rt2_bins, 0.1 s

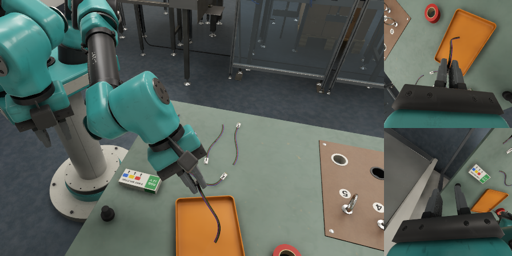R 622 -238 1015, -1 1 -100, 34 94 1, 29. L 889 -112 961, 56 9 -82, -42 -82 -38, 9. Camera 1084 -345 1400, -47 54 -70, 76 65 -1

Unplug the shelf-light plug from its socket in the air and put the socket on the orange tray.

0 128 128 128 128 128 128 176 130 126 114 131 127 122 254
